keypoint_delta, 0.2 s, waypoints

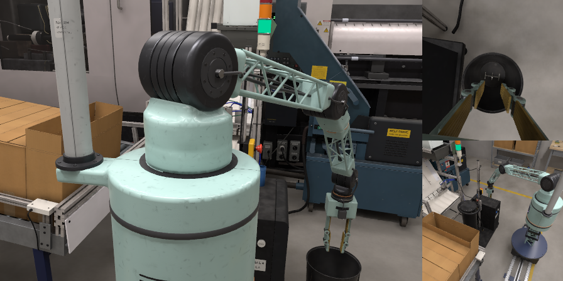R 573 920 1375, 0 100 0, 98 0 -18, 50. Base. Camera 1268, 1 30 95, 100 -2 0

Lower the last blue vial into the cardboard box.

R494488502 B500500500
